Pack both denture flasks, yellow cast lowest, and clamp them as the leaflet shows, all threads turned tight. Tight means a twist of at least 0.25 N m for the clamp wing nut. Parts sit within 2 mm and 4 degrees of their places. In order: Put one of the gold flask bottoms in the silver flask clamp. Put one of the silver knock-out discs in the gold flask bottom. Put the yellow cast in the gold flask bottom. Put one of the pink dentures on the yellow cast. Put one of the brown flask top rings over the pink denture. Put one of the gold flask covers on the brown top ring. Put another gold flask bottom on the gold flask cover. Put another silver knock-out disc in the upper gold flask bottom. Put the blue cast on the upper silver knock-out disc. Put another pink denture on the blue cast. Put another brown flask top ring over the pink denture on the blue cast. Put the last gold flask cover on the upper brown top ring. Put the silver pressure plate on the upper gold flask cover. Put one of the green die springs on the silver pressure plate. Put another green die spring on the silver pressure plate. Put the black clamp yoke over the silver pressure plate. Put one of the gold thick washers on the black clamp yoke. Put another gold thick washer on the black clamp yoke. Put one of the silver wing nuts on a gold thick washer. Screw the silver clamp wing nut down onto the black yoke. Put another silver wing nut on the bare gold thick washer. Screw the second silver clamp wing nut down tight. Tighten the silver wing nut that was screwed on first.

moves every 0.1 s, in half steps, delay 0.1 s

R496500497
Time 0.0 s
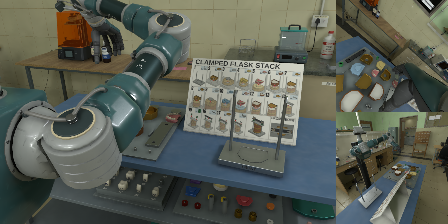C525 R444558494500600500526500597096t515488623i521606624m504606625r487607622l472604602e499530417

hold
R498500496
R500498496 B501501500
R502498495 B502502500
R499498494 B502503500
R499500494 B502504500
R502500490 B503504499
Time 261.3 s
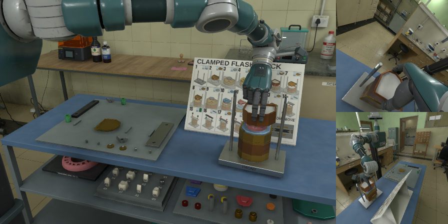C525 R568592450500600500460500408081t515500625i524595626m505595625r490543556l478542551e523513420

hold
R495494497
hold
R495492497
Rt503535498i497482501m501480499
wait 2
R492506498504502506500
R491518500506502510500
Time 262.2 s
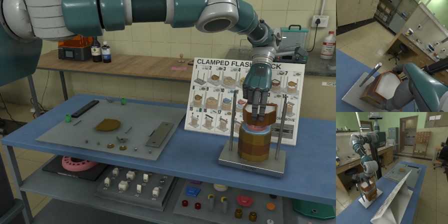C525 R568592450500600500460500408081t516499625i524595626m505595626r490543556l478542551e523513420

R492528498505502509500
R495528497t500535498
R495522497
R495512497
R495506497
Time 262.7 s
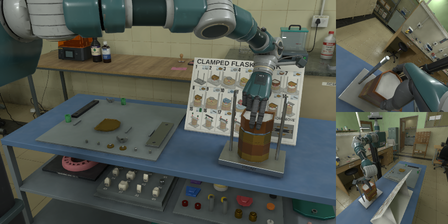C525 R567599450495600502459500409081t516499625i524595626m505595626r490543556l478542551e522517423

R497504496
hold
R497500496
hold
hold
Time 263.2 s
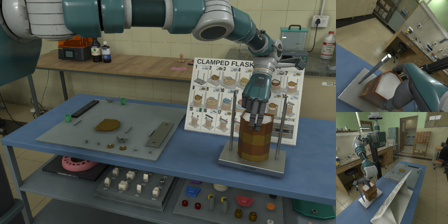C525 R567600450495600502459500409081t515499625i524595626m505595626r490543556l478542551e522518424

R496502498t500518501i499491501m501490500
Rt500501500i500500501m500499500
R496502498t500499500i500501500m500501500
Rt500499500i500501500m500502500
Rt500499500i500501500m500502500
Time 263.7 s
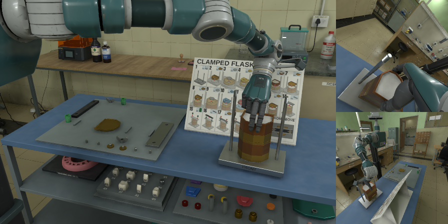C525 R567601450495600502459500409085t515497624i524597626m505597626r490543556l478542551e522519424

Rt500498500i500502500m500502500
Rt500493499i499505500m501507500r500498504l500499503
Rt500493499i499505499r500499504
Ri499507498r500498507l501498506
Rl500499503
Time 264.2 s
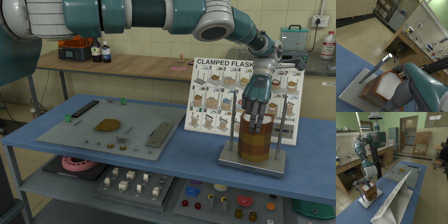C525 R567601450495600503459500409096t515490624i523603625m506604626r490542559l478541553e522518424

Ri500502500r500500504l500500503
Rm500501499r500500502l500500502
Rr500500502
hold
Ri501501500r500500502l501500501
Rr500499501
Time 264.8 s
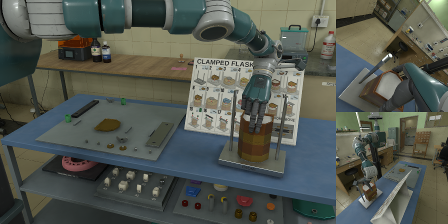C525 R567601450495600503459500409096t515489623i523604625m506605625r490541565l478540558e522518424

R496490498
R495476497499500497500l500499501
R495462497498500495500
R495452497495500491500
R495460497495500491500
R495478497
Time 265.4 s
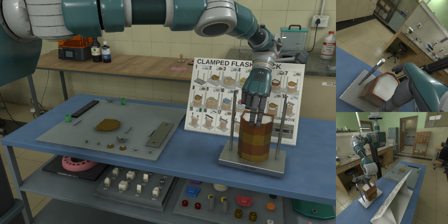C525 R567595450498600501459500409096t515489623i524605624m506605625r490540566l478539559e523515421

R496494498
hold
R496498498
R495500497
R495516497
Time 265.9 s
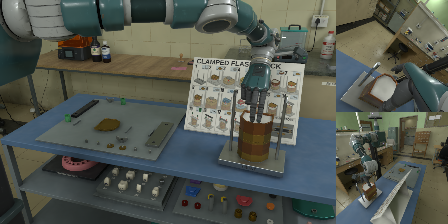C525 R567592450500600500459500409096t515489623i524605624m506605625r490540566l478539559e523514420

R494534499502500501500
R494542499
R496536500
R496520498
hold
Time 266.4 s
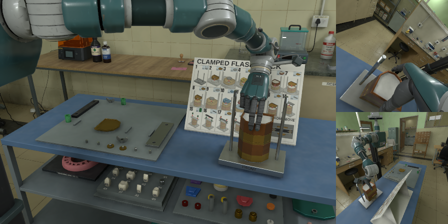C525 R567600450500600501459500409096t515489623i524605624m506605625r490540566l478539559e522517422

hold
Rt500502501i500495501m500496500
Rt500504501i500493501m500494500
Rt500505501
Rt500502501i500495500m500494501
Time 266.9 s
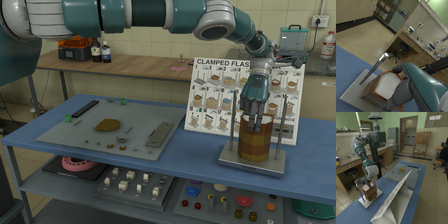C525 R567601450500600501459501409096t515490624i524601625m506602625r490540566l478539559e522518422

Ri499500500m500494501
Rt500501501i500501500m500495500
Rt500504501i500498500m500499500
Rt500511503i500494501m500497500r500501498l501500499
Rt500518503i499491501m500494500r500500497l501500497
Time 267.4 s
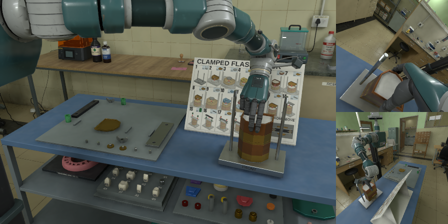C525 R567601450500600501459501409092t515491624i524598625m506597625r490540566l478539559e522518422

Rt500519503i499491501m500492500
Rm500491500r500500497
Rt500513502i499490501m500490500r500500497l501500497
hold
Rr500500497
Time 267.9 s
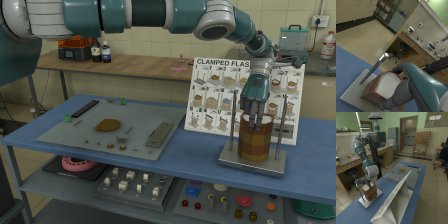C525 R567601450500600501459500409084t515497625i524596626m506596625r490540562l479539556e522518422

Rr500500497l500500498
hold
hold
R500500496t499514502m501492500r500501498l500501499
hold
hold
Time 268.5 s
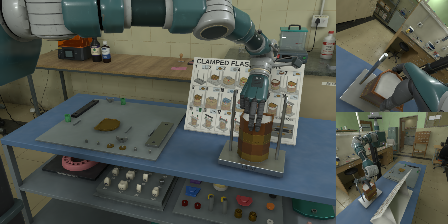C525 R567601450500600501459501409084t515496625i523595626m506596626r491540558l479539553e522518422

R499500497t501513502r499501499l500501499
hold
hold
Rr500502499l500501499
R499498497
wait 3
R500500496
hold
Rt503512502m500491500
hold
hold
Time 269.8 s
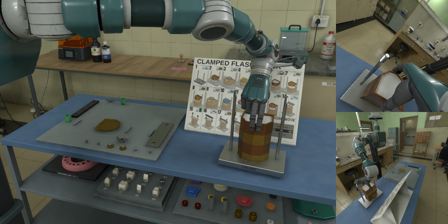C525 R567601450500600501459500409084t513497625i523595626m505596626r490543556l478542551e522518423

R502498496
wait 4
R497500496
R495500497
hold
hold
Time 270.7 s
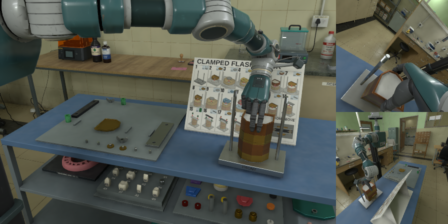C525 R567601450500600501459500409084t514496625i523595626m505596626r490543556l478542551e522518423

hold
hold
R495498497
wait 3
R493500497
hold
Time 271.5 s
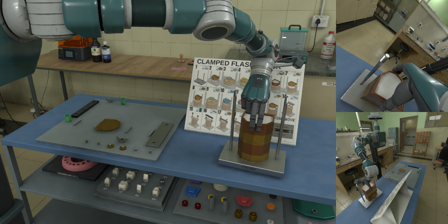C525 R567601450500600501460500409084t515496625i524595626m506595626r490543556l478542551e522518422

hold
hold
hold
R492498498
hold
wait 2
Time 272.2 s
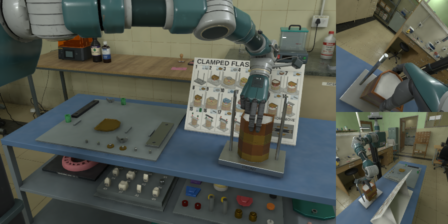C525 R567601450500600501460500409084t517496625i524594626m506595626r490543556l478542551e523518422

hold
Rt500506501i499496501m500496500
Rt499500500i500499500m500499500
Rt500499500i500501500m500501500
Rt500499500i500502500m500502500
Rt500499500i500503500m500503500
Ri500503500m500503500
Rt499497499i500505500m500508500r500499504l500499503
Rt498496499r500499503
Rt498496498i500505499r500498507l501498506
Rt499498499r500499504l500499504
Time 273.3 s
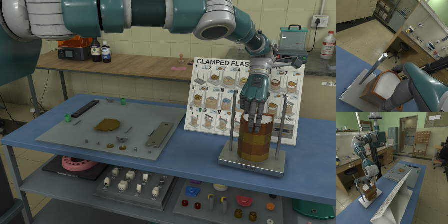C525 R566601450500600501459501409096t516490624i524602625m506603626r490542558l478541553e523518422

Rl500500503
Rr500500502l500500502
R496492498r500500502
R496478498e499490502
R496462498r500500502l501500501e501482498
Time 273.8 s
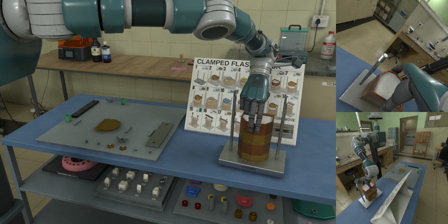C525 R566600450500600501459501409096t515487623i524605625m506605626r490541564l478540558e523518422

R495452497t500501501
R495458497498500499500
Rr500500501l500499501
hold
hold
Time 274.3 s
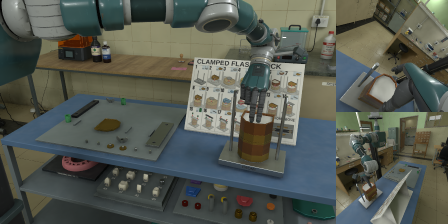C525 R566592450500600500459500409096t515489623i524605625m506605626r490541566l479539559e523513419

R496498498
R496494498500498500500t500499500i499501500m501501500
R496474498500484500500
R495454497500470500500
R495440497500462500500
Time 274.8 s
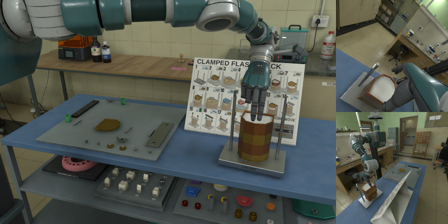C525 R567589450500600500466500406096t515488623i523604625m507606626r490541566l479539559e523512418

R495438496500460500500
R496438498500460500500
R496440498500460500500
R496442498500460500500
R496446498499458502500e498486471
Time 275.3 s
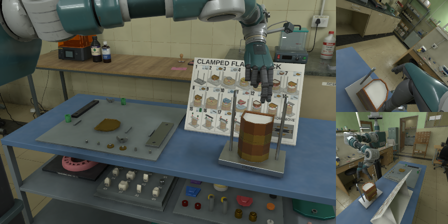C525 R566574450500600500500500400096t515488623i523604625m507606626r490541566l479539559e524507408

R496458498499458502500e499488475
R496470498498458499500
R496484498500450500500
R496494498500438500500
R497498496500424500500
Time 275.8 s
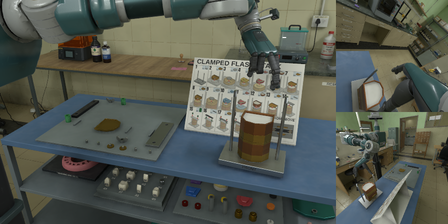C525 R566566450499600500540500408096t515488623i523604625m507606626r490541566l479539559e523506399

R496500498500412500500
R496500498502404501500
R496500498502402501500e478552415
R497500496500402500500
R499500497500402500500
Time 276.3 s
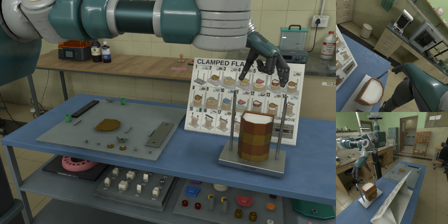C525 R566566450499600500593501463096t515488623i523604625m507606626r490541566l479539559e520516381

R498502499502402501500
R498500499502406501500
R496500498502418501500
R493500501502434501500
R486500507502448501500
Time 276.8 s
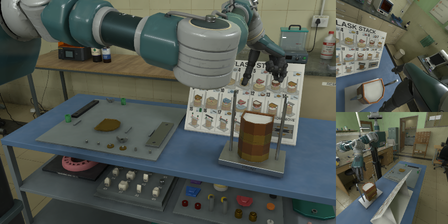C525 R566566450500600499592500540096t515488623i523604625m507606626r490541566l479539559e512526364

R475498515502456501500
R452500531500460500500
R429500546500460500500
R413498558500460500500e508496511
R404498563501460503500e512494517
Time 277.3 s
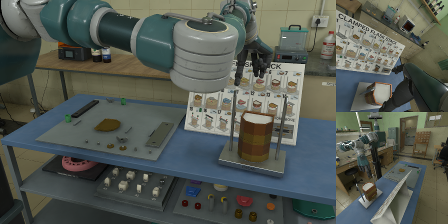C525 R556566457501600499571500571096t515488623i523604625m507606626r490541566l479539559e510527362

R400500566502460501500e514492522
R399500568500460500500e519484531
R399498568500460500500
R400498568499460502500
R399500565501460503500
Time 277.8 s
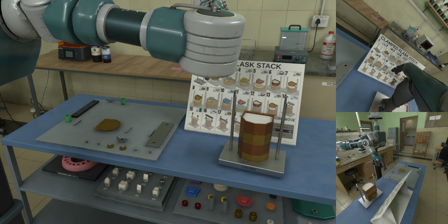C525 R531566474501600500542500591096t515488623i523604625m507606626r490541566l479539559e515523368

R399500565502460501500
R399498565502460501500
R399500565500460500500
R398504562500460500500
R395512554502460501500
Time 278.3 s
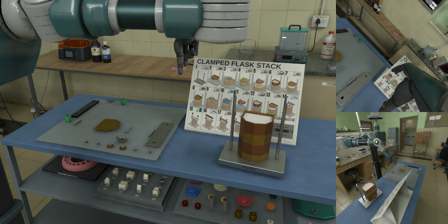C525 R507567490501600499508501600096t515488623i523604625m507606626r490541566l479539559e521514384

R394526543502460501500e509472575
R391540528502462501500e505474573
R394550518500462500500
R395556512500464500500
R396558510502464501500
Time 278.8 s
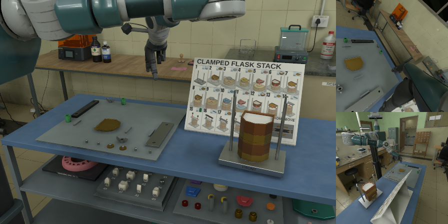C525 R480576499501600499474501597096t515488623i523604625m507606626r490541566l479539559e524507404

R394558510501464503500
R394558510499464502500
R396558510500464500500
R395558512502464501500
R394558510502464501500
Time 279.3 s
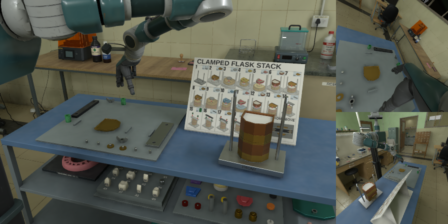C525 R455590502500600499446501584096t515488623i523604625m507606626r490541566l479539559e521509427

R394558510502464501500
R396556510502464501500e452530597
R396556510500466500500e447530594
R396558509500466500500e436532594
R402564507500468500500e433532586
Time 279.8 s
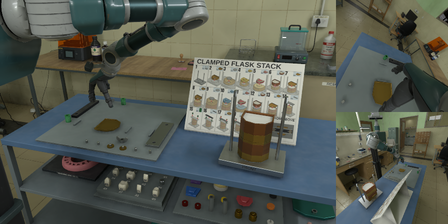C525 R429605506500600499423501563096t515488623i523604625m507606626r490541566l479539559e511517451

R415568506502470501500
R445568505501480503500
R473562501
R494540499
R497516496500500500500
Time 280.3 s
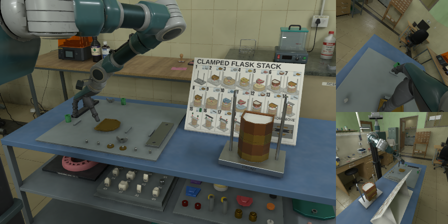C525 R414621507499600499413500549096t515488623i523604625m507606626r490541566l479539559e497526467

hold
hold
hold
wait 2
R500500500
hold
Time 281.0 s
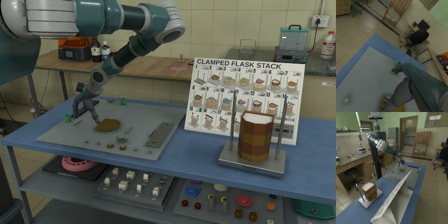C525 R414622507499600499413500549096t515488623i523604625m507606626r490541566l479539559e496527467

hold
R497500496
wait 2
Re503512495
R496500498e510530483
Re515546472
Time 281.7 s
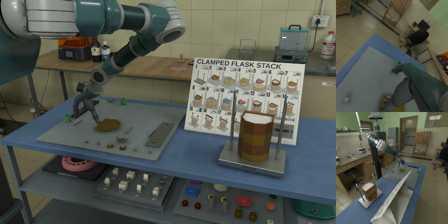C525 R415622507499600499413500549096t515488623i523604625m507606626r490541566l479539559e497528467

R497500496e516552466
R497500496e513556464
Re511556463
Re507552466
hold
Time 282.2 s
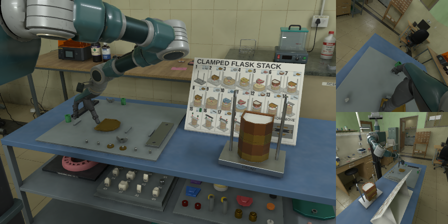C525 R415622507499600499413500549096t515488623i523604625m507606626r490541566l479539559e500541459

hold
hold
R497518501
R497536501502500501500
R497544501
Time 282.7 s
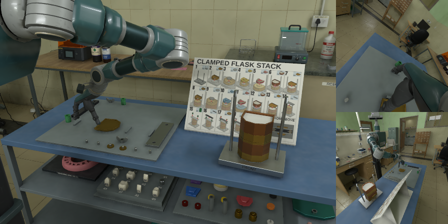C525 R415625507500600499413500549096t515488623i523604625m507606626r490541566l479539559e500545456

R497536501
R497526501
R496518498
R497510496
R499504497
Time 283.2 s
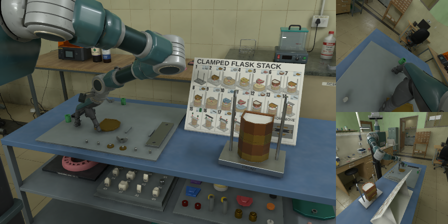C525 R414632508499600500413499549096t515488623i523604625m507606626r490541566l479539559e498549456

R501502503
R505500509m500500499
R506500510
R508500511m499500500
R506500510t498500500
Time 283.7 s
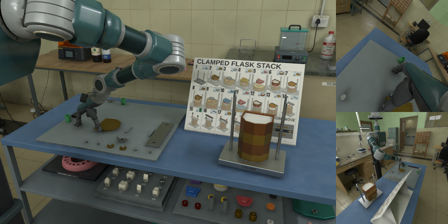C525 R416632509499600500413499549096t517488623i523604625m507606625r490541566l479539559e498549456

R506500512t497500500
R506500510
R506500510
R506500510t497500499
R506500512
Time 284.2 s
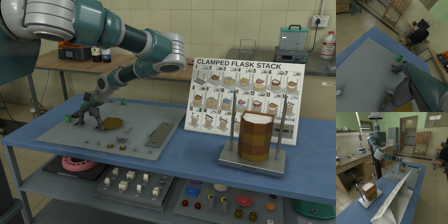C525 R418632512499600500413499549096t516488623i523604625m506607625r490541566l479539559e498548457

R507500512t496500500
R506500510m499499500
hold
R499496502
R496484498m500499501
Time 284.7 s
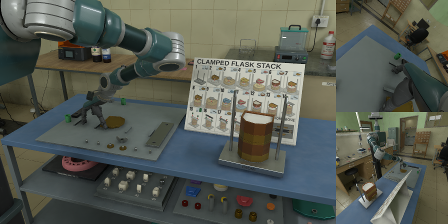C525 R420632514499600500413499549096t514488623i523604625m506607625r490541566l479539559e498547458

R501470498
R521468503m501500500
R544474510t501500500
R566486516500498500500t502500500
R575494515
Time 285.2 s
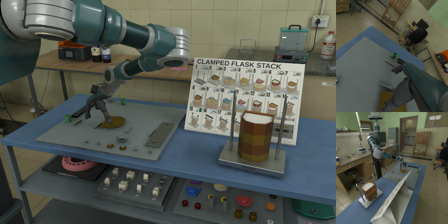C525 R426626516499600501413499549096t513488623i523604625m506606625r490541566l479539559e501544456

R569500513502498501500
R553500510502498501500
R529500505
R510498502
hold
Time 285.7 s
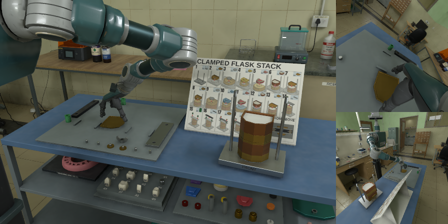C525 R440626519499600501412498547096t515488623i523604625m507606625r490541566l479539559e506543450

hold
hold
R496512503500494500500t500501501i501501500m500499500
R495526506500492500500e483518512
R495536506e481522511
